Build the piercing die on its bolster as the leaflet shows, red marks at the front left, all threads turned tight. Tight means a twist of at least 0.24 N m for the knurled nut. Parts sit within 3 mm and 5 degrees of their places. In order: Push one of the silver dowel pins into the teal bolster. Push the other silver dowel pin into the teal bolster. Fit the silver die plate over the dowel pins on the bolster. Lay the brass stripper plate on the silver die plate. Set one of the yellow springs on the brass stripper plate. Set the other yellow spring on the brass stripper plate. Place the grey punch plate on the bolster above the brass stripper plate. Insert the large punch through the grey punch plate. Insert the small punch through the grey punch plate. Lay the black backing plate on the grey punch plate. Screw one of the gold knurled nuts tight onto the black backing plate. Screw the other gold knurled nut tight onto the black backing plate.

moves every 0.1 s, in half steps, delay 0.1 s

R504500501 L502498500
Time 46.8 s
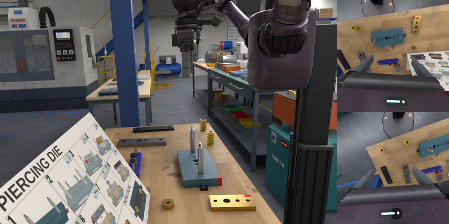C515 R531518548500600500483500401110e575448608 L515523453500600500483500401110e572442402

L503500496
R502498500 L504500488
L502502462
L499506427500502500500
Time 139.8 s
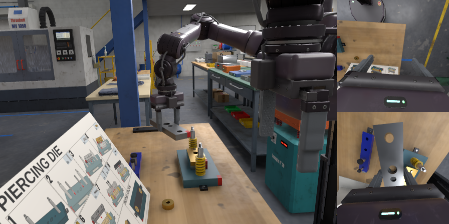C515 R498574475500600501590500544056e537482533 L538537335500600500501500400110e614455332

R587462456500540500500e510464485
R583472457500536500500e502478484
R564494467498528499500e495496485
R540510479498518499500e490508488
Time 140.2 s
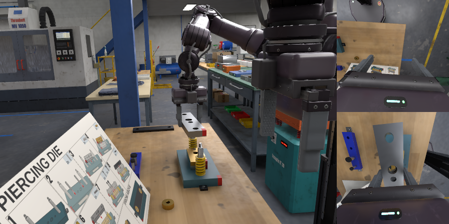C515 R516568465500600501599500514056e539475531 L538537335500600500501500400110e614455332

R521510491498510499500e492508488
R507500498e498502495
Re499500497
R504488501500500500500
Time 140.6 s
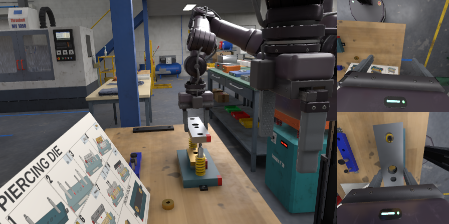C515 R521571461500600500600500504056e538477529 L538537335500600500501500400110e614455332

hold
hold
hold
hold
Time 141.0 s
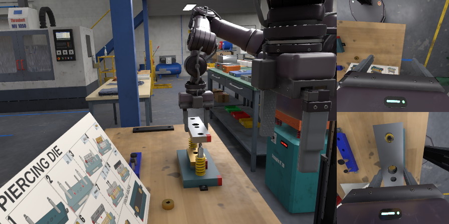C515 R522571461500600500600500504056e537477529 L538537335500600500501500400110e614455332

hold
hold
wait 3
R503488503
hold
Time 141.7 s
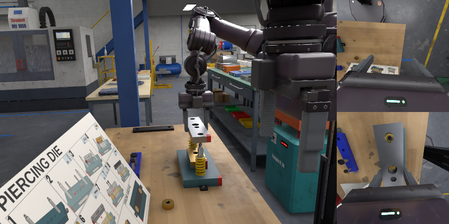C515 R521571461500600500600500504056e537477529 L538537335500600500501500400110e614455332

hold
hold
R504492501
R504496501
R504508501
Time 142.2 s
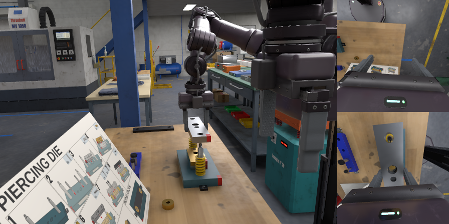C515 R521571462500600500600500504056e538477530 L538537335500600500501500400110e614455332

R502516501
R503516503
R501510503
R504514501e493510491
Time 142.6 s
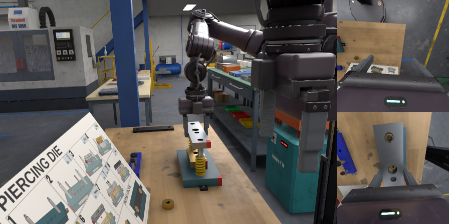C515 R521577462500600500600500504056e536480529 L538537335500600500501500400110e614455332

R504518501e492512488
R504522501e492512493
R504518501e494510493
R504512501e495508492
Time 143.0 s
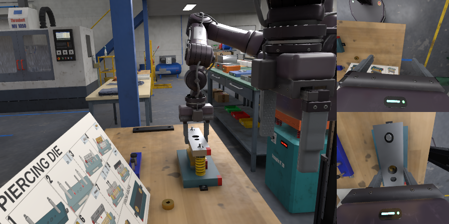C515 R521583462500600500600500505056e534483528 L538537335500600500501500400110e614455332

R504504501e496506494
R504502501e497508497
Re499504497
hold
